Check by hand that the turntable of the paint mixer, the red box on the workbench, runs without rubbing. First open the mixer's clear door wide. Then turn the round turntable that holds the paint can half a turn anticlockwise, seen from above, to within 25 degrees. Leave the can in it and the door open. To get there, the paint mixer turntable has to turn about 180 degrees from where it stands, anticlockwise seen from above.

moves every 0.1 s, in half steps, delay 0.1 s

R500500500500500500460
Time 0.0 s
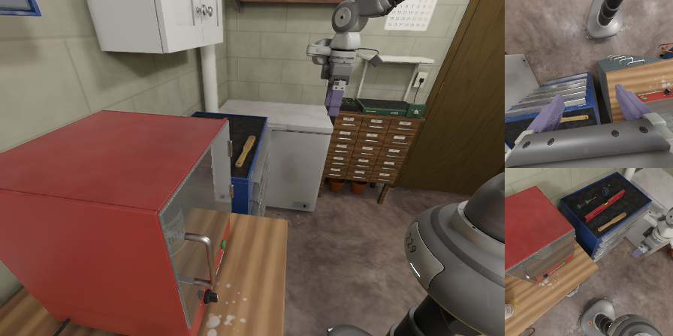C532 R564553422500600500481500402094e616461364

R494502491500500502460
R482508476502502502460
R466514451501504506460
R448520427502506509474
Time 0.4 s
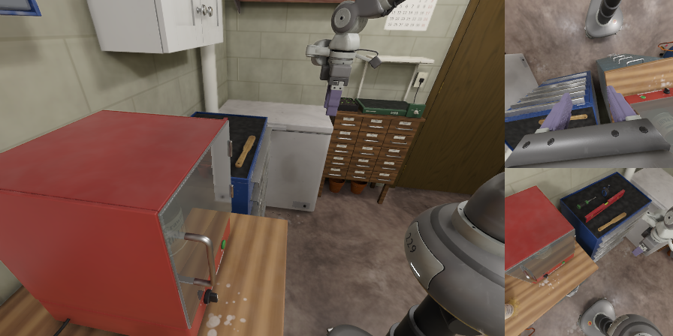C532 R562554420499600500481500402055e616461364

R436524409504506513500
R430528395503504515500
R429528389503502517500
R428526385503500519500
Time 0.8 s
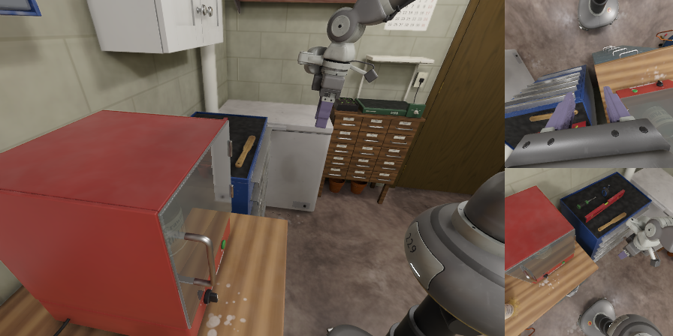C532 R551559404492600502478500403054e615460359

R428524385504500521500
R430524383504498521500
R431524381504498521500
R433522382504496523500
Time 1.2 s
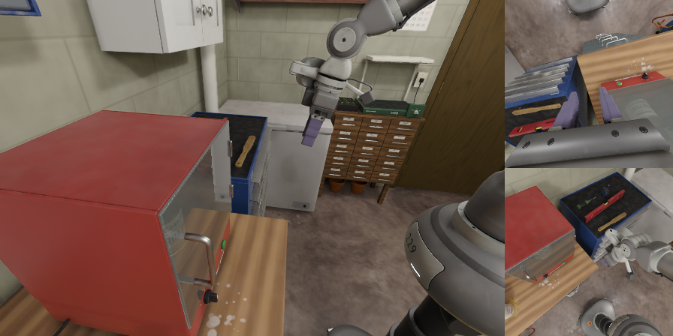C532 R537564381479598506478501402039e614459352

R433522380504496523500
R433522380504494523500
R433520380503494525500
R433520380503492525500
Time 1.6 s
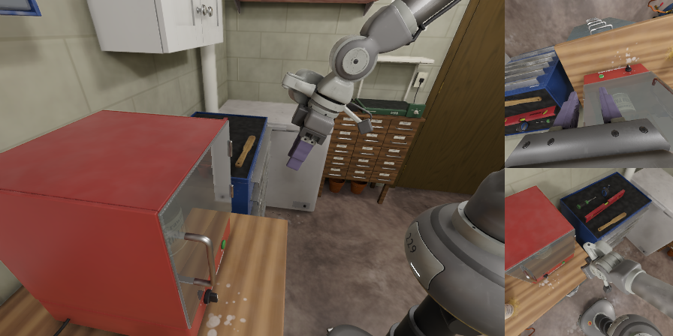C532 R525568360465594508481501402039e610459346

R433520380503492527500
R435520378503490527500
R433520378503490527500
R433520378503490529500
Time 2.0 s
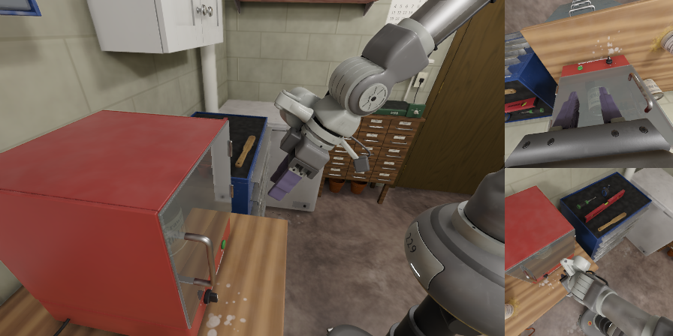C532 R513572339451587507486500401039e603462335

R433520382502490531500
R434520386504490531500
R439518401505490529500
R446516421503490527500
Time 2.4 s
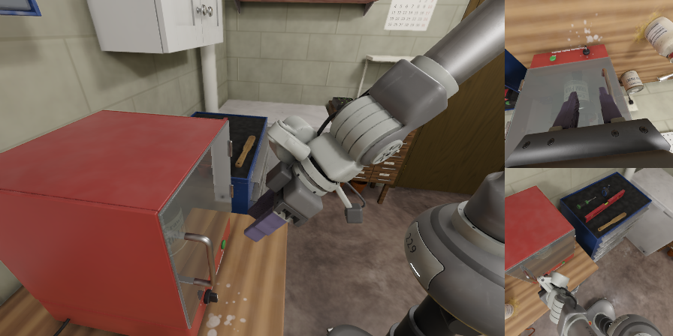C532 R503575321438578505491500400039e598467318

R459512450502492523500
R470510474501496516500
R481504490502498511500
hold
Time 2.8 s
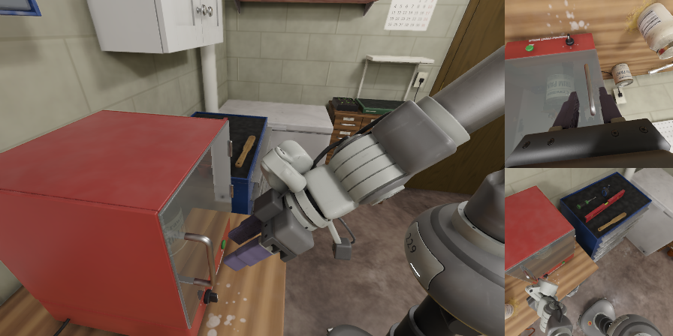C532 R496578312428570503495500400039e595475300

hold
hold
hold
R498502500
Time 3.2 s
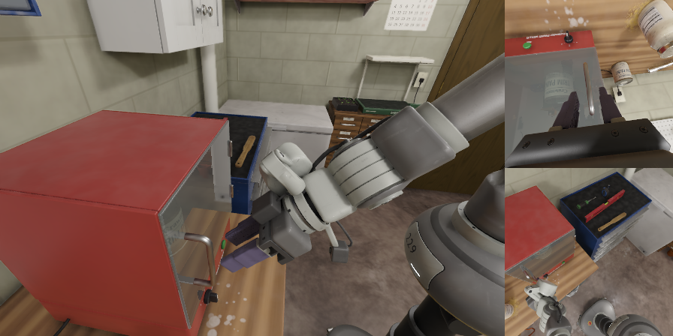C532 R495578312428569503495500400039e595476300

R487512502
R475524503
R464534506
R459538502
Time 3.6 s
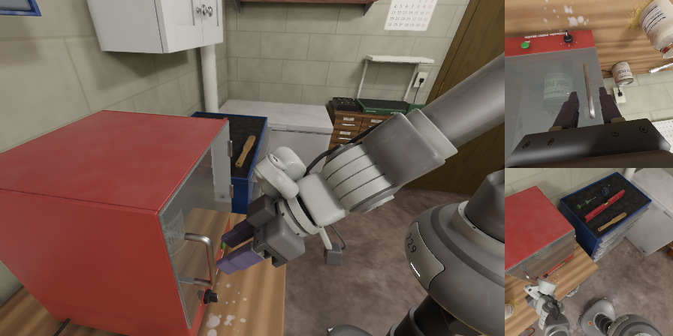C532 R492581312428569504495500400039e591479299

R465534504
R471528501
R477520502
R484516501
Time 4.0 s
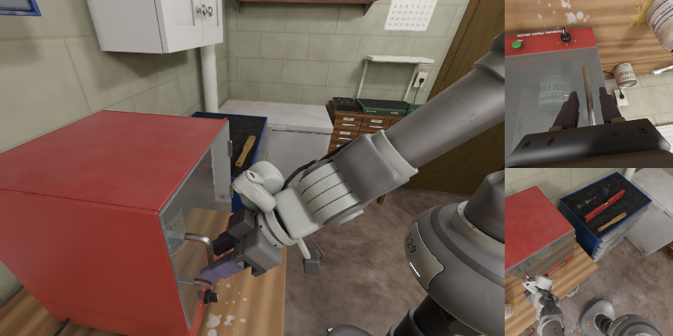C532 R486587312428569504495500400039e585484299

R489510502
R496504501
hold
R500498500500500502461
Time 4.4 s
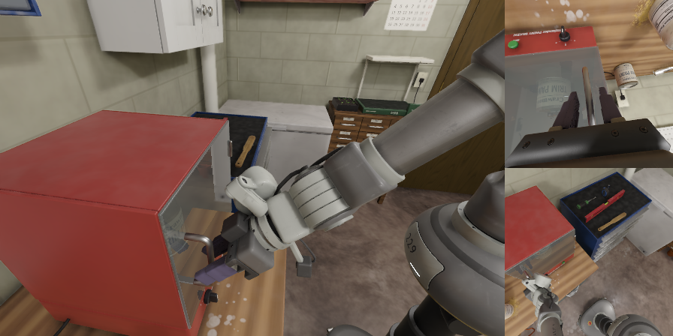C532 R484588313428569504495500400039e583485299

hold
hold
hold
hold
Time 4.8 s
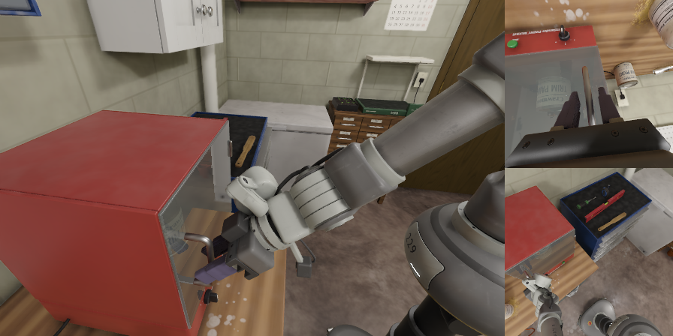C532 R484588313427568503495500400025e583486299

hold
R502500500
R510500500500496500500
R520500500500492500500
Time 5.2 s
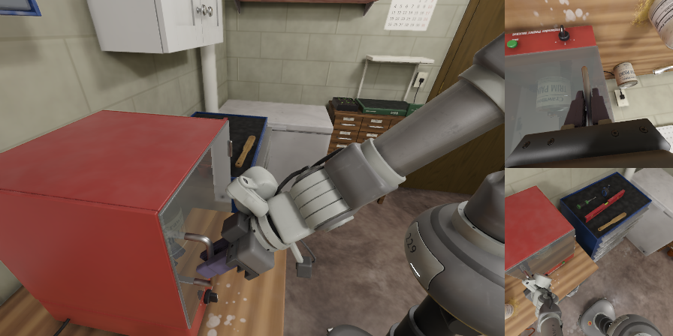C532 R484588312427568503496500400015e583485299

R536500501500486500500
R553500502500482498500
R571500503500476498500e520468526
R584500508500470498500e522462533
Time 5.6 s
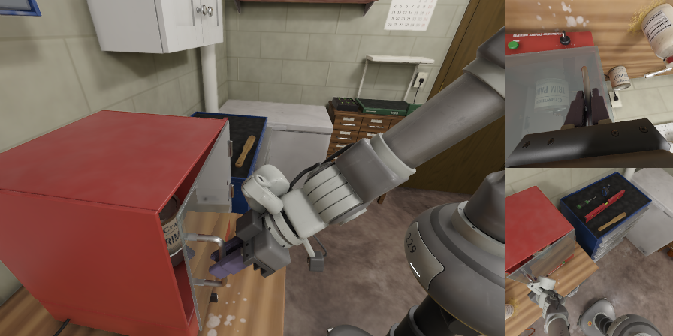C532 R492588312427568495507500400015e586481302

R601500515500462500500e522460545
R614500523500456500500e520458557
R620500535500454498500e517462564
R620500543500454498500
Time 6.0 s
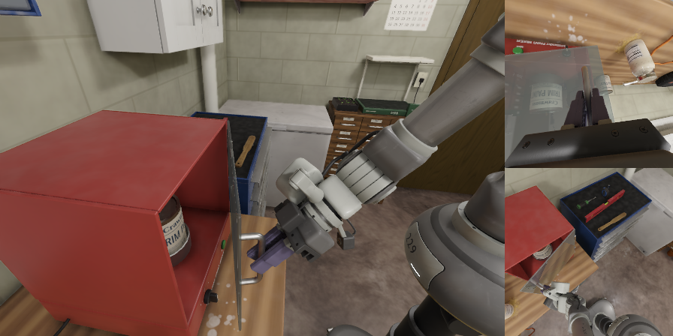C532 R508588315429568479528500404015e589476308

R618500555500456498500
R615500562500456498500
R609500571500456500500
R603500578500456500500e483498570
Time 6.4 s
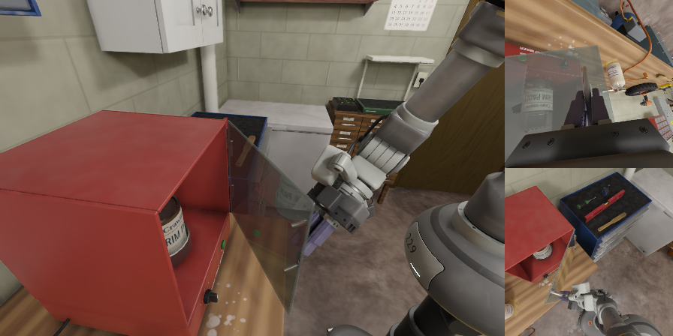C532 R531588325440568458557500418015e589471324

R596500585500458500500e477506569
R591500592502458498500e473512570
R581500599502460500500e468518575
R576500606500460500500e465526577
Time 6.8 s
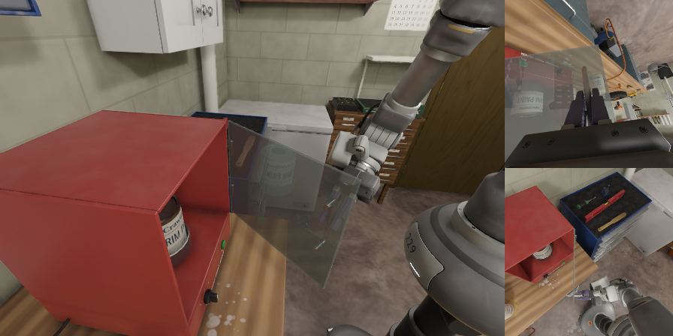C532 R547588340453568444577500436015e585472336

R567500610500460500500
R560500615500460500500
R549500619502462500500
R540500623502464500500
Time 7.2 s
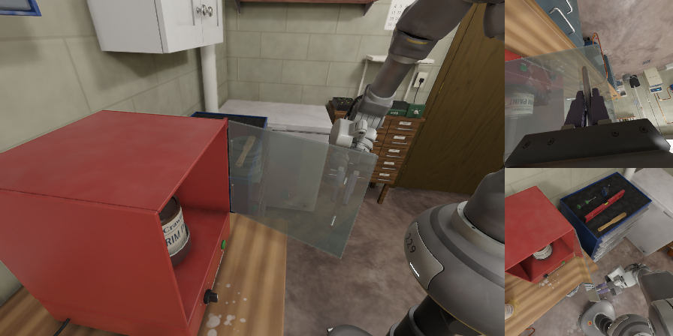C532 R558588360468567433590500457015e579479351

R531500626502464500500e467552577
R521500626502464500500
R513500616502468500500
R506500601502472500500
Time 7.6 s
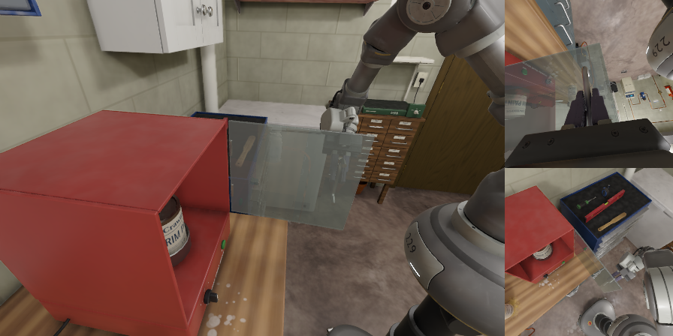C532 R562588379482567428597500476015e574486361

R501500580502480500500
R499500559502484500524
R499500540502490502500
R499500528502492502500
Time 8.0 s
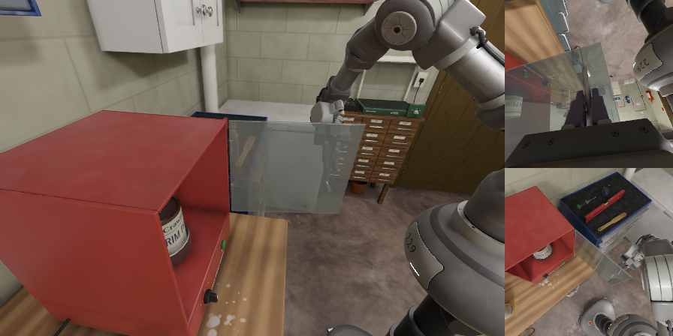C532 R562588392492567427599499488015e572493370

hold
R500500508500498500500
hold
R500500500
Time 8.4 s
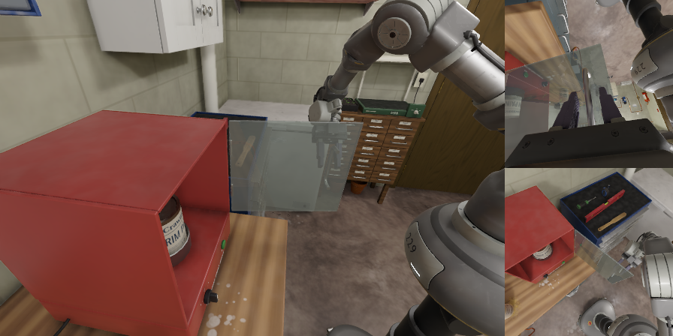C532 R562588395494567426600500491039e572495373

hold
hold
hold
hold
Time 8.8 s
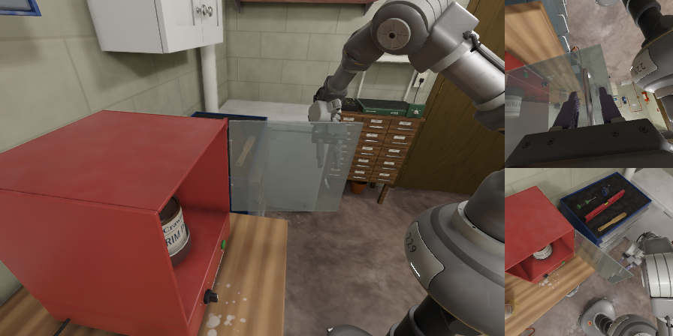C532 R562588395494567426600500491039e572495373

R502486513
R501470527500502500500
R495438536502508500500
R489412535502514500500
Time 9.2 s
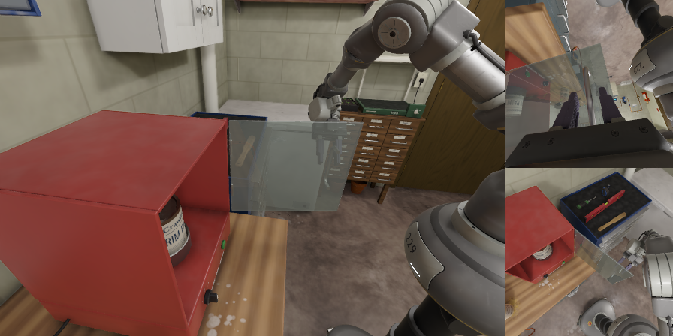C532 R562583399492568427599500490039e573493374

R479388527502522500500e534448480
R471376515502528500500e536442470
R459372502502534500500
R453372491500538500500
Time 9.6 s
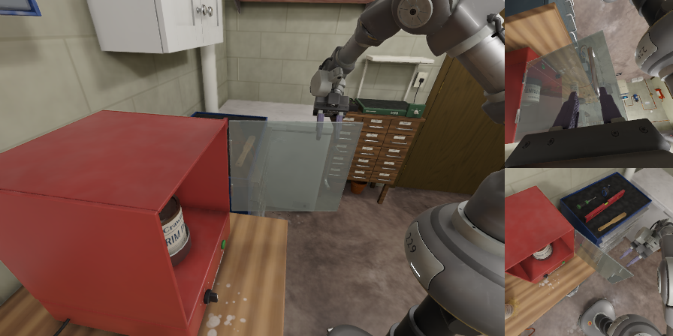C532 R557563402481569430597500474039e580483369

R445376480500542500500
R438384470500544500500
R432398461498546502500
R430416450498546502500
